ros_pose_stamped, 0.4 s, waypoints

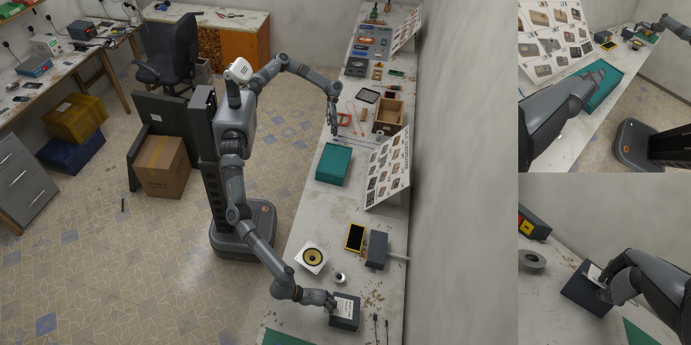R 537 -742 887, 56 -6 -83, 82 -7 56, 15, tips 17 33 124, 25 63 125, 6 66 125, -14 59 122. L 474 245 984, -64 -31 -70, -62 75 23, 29, tips 58 -103 74, 33 -143 96, 6 -153 101, -22 -145 97. Base. Camera 391 -1237 2260, -13 64 -76, 99 14 -5
right_pose: {position: {x: 0.5369, y: -0.7419, z: 0.8866}, orientation: {x: 0.706, y: 0.644, z: 0.196, w: 0.220}}
right_gripper: {position: 0.0145}
right_thumb: {thumb_x: 0.0170, thumb_y: 0.0335, thumb_z: 0.1241}
right_index: {index_x: 0.0249, index_y: 0.0626, index_z: 0.1247}
right_middle: {middle_x: 0.0056, middle_y: 0.0664, middle_z: 0.1246}
right_ring: {ring_x: -0.0136, ring_y: 0.0589, ring_z: 0.1219}
left_pose: {position: {x: 0.4736, y: 0.2455, z: 0.9845}, orientation: {x: 0.351, y: -0.852, z: 0.024, w: 0.388}}
left_gripper: {position: 0.0286}
left_thumb: {thumb_x: 0.0585, thumb_y: -0.1029, thumb_z: 0.0744}
left_index: {index_x: 0.0333, index_y: -0.1426, index_z: 0.0961}
left_middle: {middle_x: 0.0056, middle_y: -0.1535, middle_z: 0.1009}
left_ring: {ring_x: -0.0219, ring_y: -0.1445, ring_z: 0.0966}
base: {forward: 0.0000, left: 0.0000, turn_left: 0.000}

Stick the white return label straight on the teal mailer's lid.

right_pose: {position: {x: 0.5377, y: -0.7424, z: 0.8893}, orientation: {x: 0.706, y: 0.644, z: 0.196, w: 0.220}}
right_gripper: {position: 0.0031}
right_thumb: {thumb_x: 0.0170, thumb_y: 0.0415, thumb_z: 0.1221}
right_index: {index_x: 0.0249, index_y: 0.0576, index_z: 0.1237}
right_middle: {middle_x: 0.0056, middle_y: 0.0644, middle_z: 0.1235}
right_ring: {ring_x: -0.0136, ring_y: 0.0566, ring_z: 0.1201}
left_pose: {position: {x: 0.4740, y: 0.2453, z: 0.9843}, orientation: {x: 0.351, y: -0.852, z: 0.024, w: 0.388}}
left_gripper: {position: 0.0283}
left_thumb: {thumb_x: 0.0583, thumb_y: -0.1030, thumb_z: 0.0744}
left_index: {index_x: 0.0336, index_y: -0.1425, index_z: 0.0961}
left_middle: {middle_x: 0.0056, middle_y: -0.1531, middle_z: 0.1012}
left_ring: {ring_x: -0.0222, ring_y: -0.1453, ring_z: 0.0962}
